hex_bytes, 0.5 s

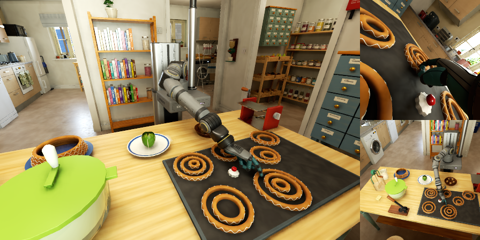R 233 414 452, 18 97 -16, 72 -24 -64, 0, tips 27 65 80, 24 93 102, 5 34 54. Base. Camera 433, 0 41 91, 100 1 0

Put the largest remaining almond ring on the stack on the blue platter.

85C6F280A800800800FFF8008008008007F3808800800800800800800
